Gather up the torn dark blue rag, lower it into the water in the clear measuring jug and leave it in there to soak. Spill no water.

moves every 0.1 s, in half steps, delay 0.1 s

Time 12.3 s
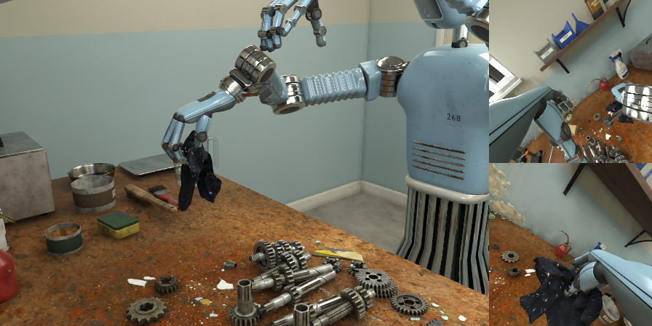C517 R470567483500600499405499468000t515581626i525591628m506594627r489591622l473593606e529549562 L525509466500600500581500559108t516477626i525345627m506345627r489344622l472344603e613499453

R488436580501506498500
R487446586502506501500
R485456592500506500500
R485462595501506498500e499480568
R486464597501508498500e502476567
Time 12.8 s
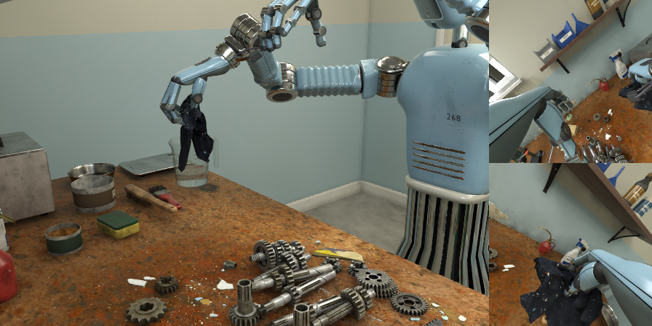C517 R466551506500600500404500474000t515581626i525591628m506594627r489591622l473593606e527542577 L525509466500600500581500559108t516477626i525345627m506345627r489344622l472344603e613499453

R486466597500508500500
R485470599500506500500
R484476601500506500500
R485480602501506498500
R486486600501506498500
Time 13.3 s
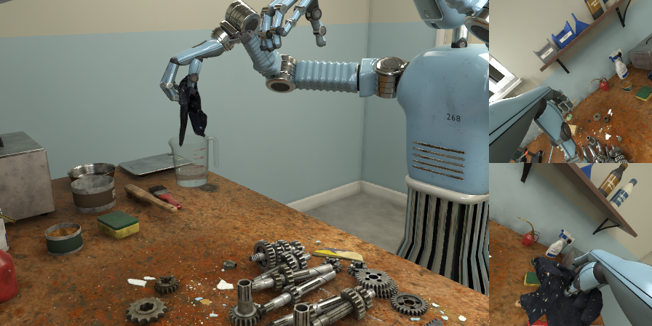C517 R462543534500600499402500480000t515581626i525591628m506594627r489591622l473593606e529538596 L525509466500600500581500559108t516477626i525345627m506345627r489344622l472344603e613499453

R485490602502506501500
R485494602502506501500
R485498602500506500500
R485502602501506498500
R485502599501506498500e539478559
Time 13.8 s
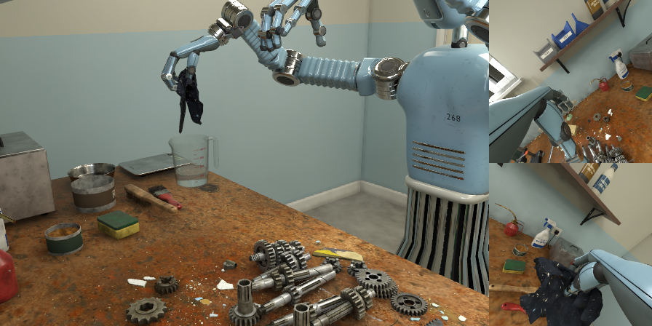C517 R458542562500600500401500485000t515582626i525591628m506594627r489591622l473593606e536536615 L525509466500600500581500559108t516477626i525345627m506345627r489344622l472344603e613499453

R488502587500506500500e535478548
R490502574502506501500
R492502553502504501500
R496500534
R500500517
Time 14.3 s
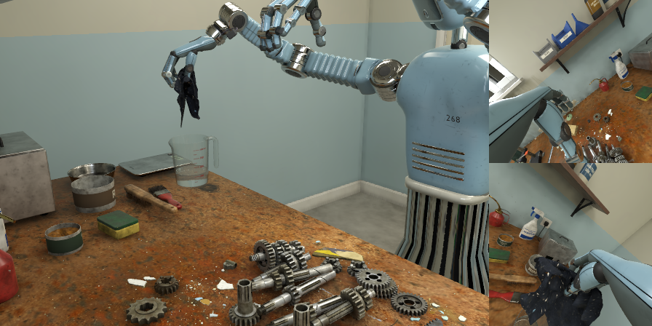C517 R454542583500600500401500489000t515582626i525591628m506594627r489591622l473593606e545532627 L525509466500600500581500559108t516477626i525345627m506345627r489344622l472344603e613500453

hold
hold
hold
hold
hold
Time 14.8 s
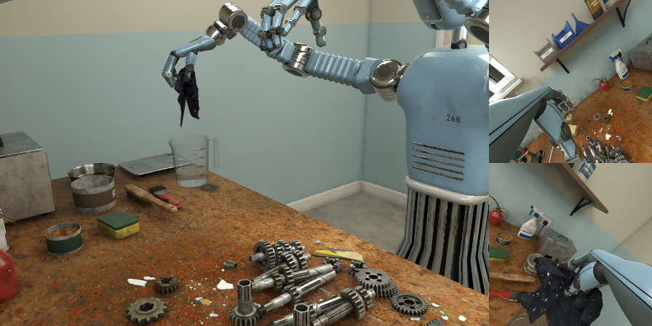C517 R454542584500600500401500489000t515582626i525591628m506594627r489591622l473593606e546531628 L525509466500600500581500559108t516477626i525345627m506345627r489344622l472344603e613500453

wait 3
R504508488
R506520477
R505528472
R505532472
R501538481
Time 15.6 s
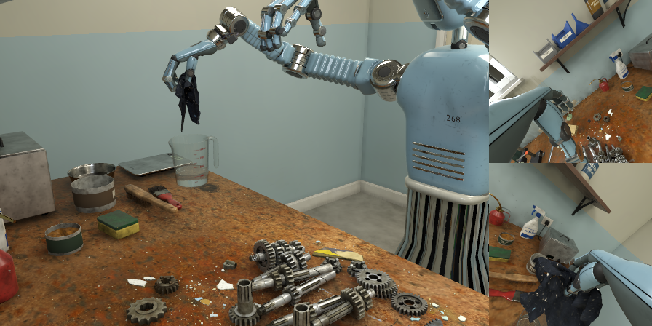C517 R455546580500600501401500489000t515582626i525591628m506594627r489591622l473593606e545533628 L525509466500600500581500559108t516477626i525345627m506345627r489344622l472344603e613500453

R497542491
R494540498
R492540504
R493538507
R495538511
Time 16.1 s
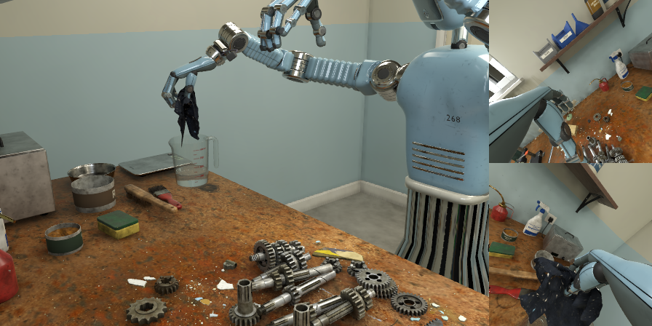C517 R454558577500600501401500489000t515582626i525591628m506594627r489591622l473593606e546537629 L525509466500600500581500559108t516477626i525345627m506345627r489344622l472344603e613500453

R496536512
R498536513
R502536511
R505534511
R508532510
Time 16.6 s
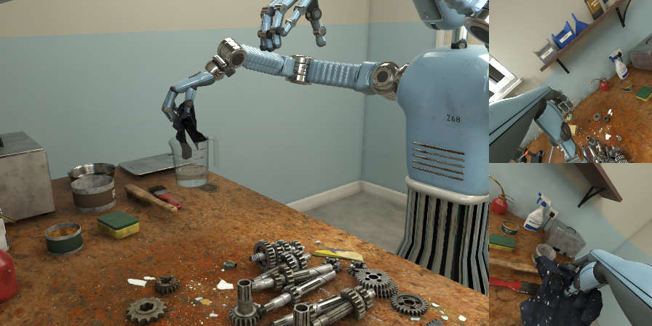C517 R453567580500600501401500489000t515582626i525591628m506594627r489591622l473593606e548540632 L525509466500600500581500559108t516477626i525345627m506345627r489344622l472344603e613500453

R511532508
R513528506
R513522506
R509512501498500499500
hold
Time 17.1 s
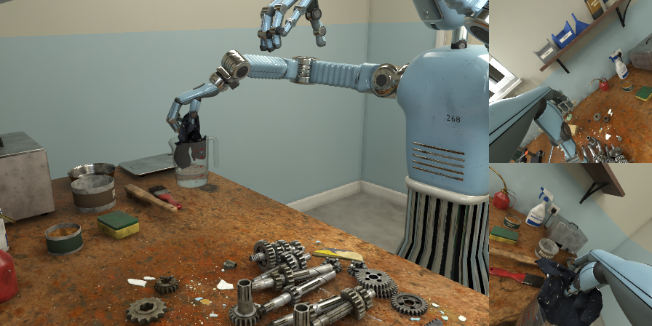C517 R455577583500600501401500489000t515582626i525591628m506594627r489591622l473593606e551540635 L525509466500600500581500559108t516477626i525345627m506345627r489344622l472344603e613500453

hold
hold
hold
R509508501
R519516501
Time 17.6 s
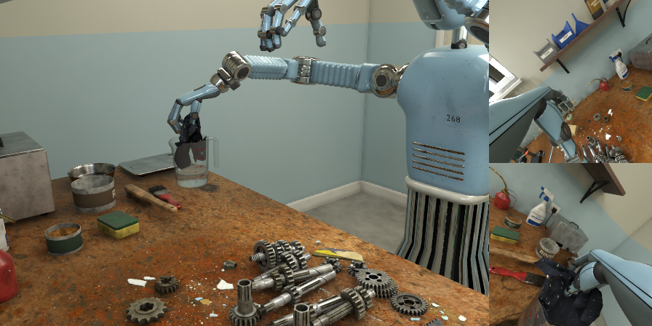C517 R456577583500600500401500489000t515582626i525591628m506594627r489591622l473593606e551540635 L525509466500600500581500559108t516477626i525345627m506345627r489344622l472344603e613500453

R520522499
R514526500
R507528500
R503526500
R503526500
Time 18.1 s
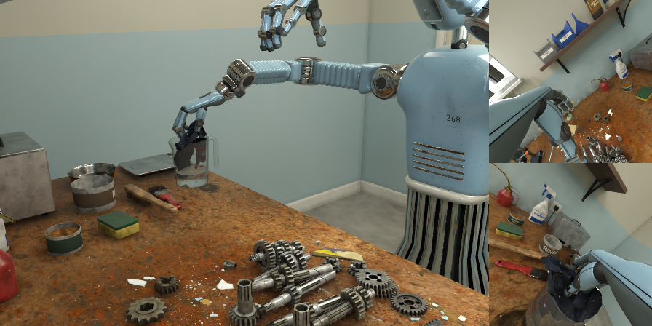C517 R459583583500600500401500489000t515582626i525591628m506594627r489591622l473593606e554541638 L525509466500600500581500559108t516477626i525345627m506345627r489344622l472344603e613500453

R503526500
R500524500
R500522500
R500518500
R500518500
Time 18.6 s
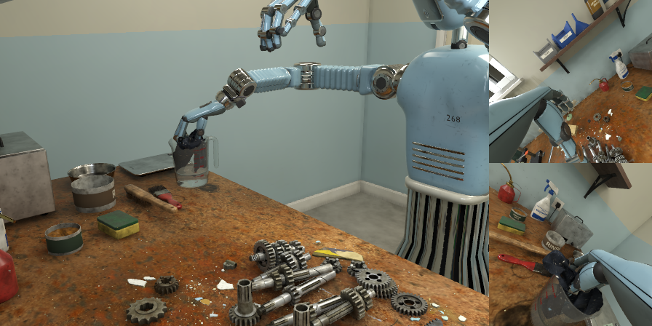C517 R459591583500600500401500489000t515582626i525591628m506594627r489591622l473593606e554545638 L525509466500600500581500559108t516477626i525345627m506345627r489344622l472344603e613500453

R500516500
R500514500
R500508500
hold
hold
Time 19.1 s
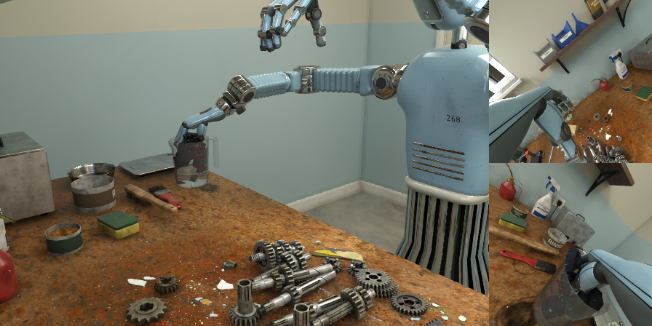C517 R459595583500600500401500489000t515582626i525591628m506594627r489591622l473593606e554548638 L525509466500600500581500559108t516477626i525345627m506345627r489344622l472344603e613500453

Rt503520491i496487495m500492498
Rt503513494i498493497m501497499r499503501l499504500
Rt501497500i499505499m501505500r499511501l500510500
Rt502497499i500513500m501511500r500515500l500514500
Rt501490501i500514500m500511500r500511500l500513500
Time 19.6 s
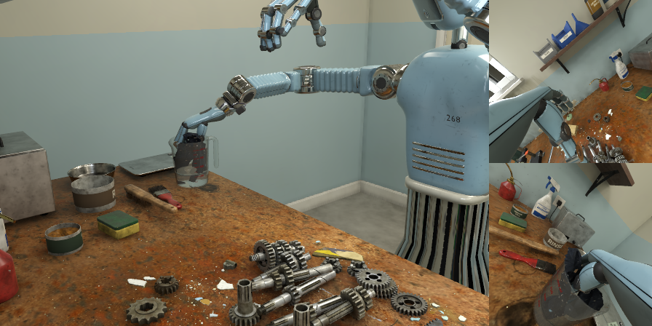C517 R459595583500600500401500489000t515582625i526593627m506596627r488594623l472597606e554548638 L525509466500600500581500559108t516477626i525345627m506345627r489344622l472344603e613500453

Rt501489501i499512500m500508500r500506499
R503498500t500492501i499505500r500503500
R503492500t501492501i500501500m500505500l500503499
R503484500t501490502m500506500r500505500l499504499
R500478500t501491502m500507500r500505500
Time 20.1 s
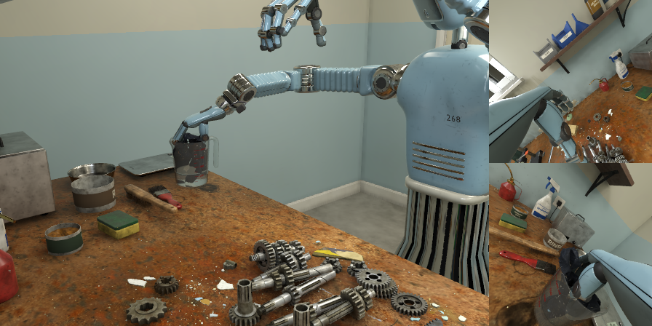C517 R460594583501600500401501489013t515575625i524607627m507603627r489604623l473608606e554547638 L525509466500600500581500559108t516477626i525345627m506345627r489344622l472344603e613500453

R503476500t501493503i500501500m499505500l499502500
R504470501t501497503
R503466500t501496500i500503500m500501500r500502500l500502500
R503464500t501503497
R503460500t500502497i500506500m501504500r500506500l500505500
